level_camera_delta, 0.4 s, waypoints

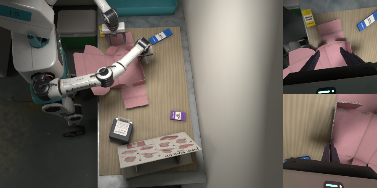R 53 1540 806, -4 99 14, -98 -1 -21, 4. L -96 1439 880, 8 100 2, 99 -8 8, 88. Base. Camera 1616, 4 94 35, 100 -4 0

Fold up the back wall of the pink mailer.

R502509518511500500502 L478526516499496497500 B500500500
